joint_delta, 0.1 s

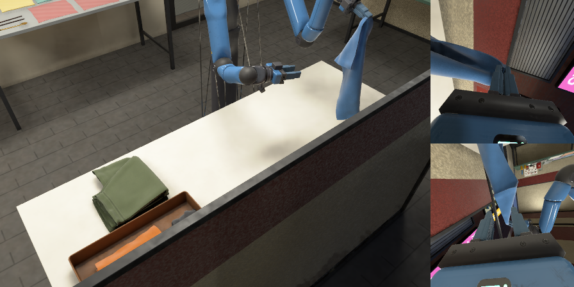R joints 15 17 103 84 -95 -60, 552 -114 381, 24 96 -14, -97 24 0, 39. L joints -7 35 134 -10 -100 -88, 620 193 571, 94 7 -35, 35 3 94, 6. Torso joints 756. Base. Camera 1472 -1151 1246, -60 41 -69, 56 83 0

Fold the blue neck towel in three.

R501500500501499500500 L498500501498500500501 B499449506
